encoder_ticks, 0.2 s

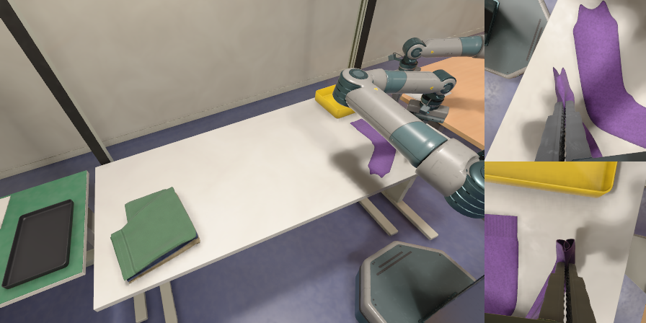R joints 93 41 -92 96 -88 90 -120, 641 -246 107, 0 0 -100, -11 -99 0, 4. L joints 99 4 -97 116 -85 81 50, 413 -88 106, 0 0 -100, 87 49 0, 3. Torso joints 637. Base. Camera -36 863 886, 65 -26 -71, -46 -88 -9
3105,2519,1001,3136,1044,3068,688,4,3178,2092,947,3364,1085,2965,2620,3,637,0,0,2048

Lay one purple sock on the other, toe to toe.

3103,2483,1004,3134,1045,3068,710,4,3182,2126,944,3406,1083,2962,2644,4,638,0,0,2048
